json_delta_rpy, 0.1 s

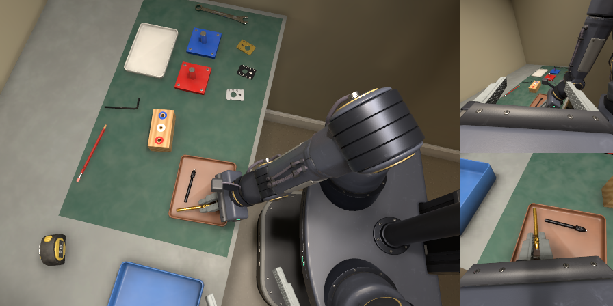R 424 -55 33, 67 12 -73, 18 -98 0, 10. L 330 126 308, 39 -92 -7, -89 -36 -26, 110. Camera 359 109 919, 1 -33 -95, -100 -4 0

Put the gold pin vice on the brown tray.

{"right": {"position": {"x": 0.4, "y": -0.2, "z": -1.3}, "grip": 0.00}, "left": {"position": {"x": 0.0, "y": -0.1, "z": 0.0}}}
